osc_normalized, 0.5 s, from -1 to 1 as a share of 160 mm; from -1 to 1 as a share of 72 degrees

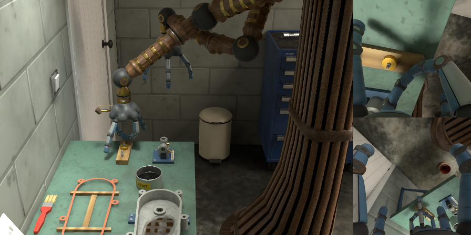R 549 -232 227, 0 0 -100, 0 100 0, 195, tips 0 -110 179, 109 0 179, 0 109 179, -109 0 179. L 739 37 41, 0 0 -100, 80 -60 0, 0, tips 0 8 162, 124 0 173, 0 -8 162, -123 0 174. Camera 579 1753 995, -3 -89 -45, -100 4 0

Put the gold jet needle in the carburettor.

[0.000, 0.000, 0.000, 0.000, 0.000, 0.000, -1.00, 0.000, 0.000, 0.000, 0.000, 0.000, 0.000, 0.000, 0.000, 0.000, 0.000, 0.000, 0.000, -0.005, 0.001, 0.065, 0.000, 0.000, 0.000, 1.00, 0.000, 0.000, 0.000, 0.000, 0.000, 0.000, 0.000, 0.000, 0.000, 0.000, 0.000, 0.000]
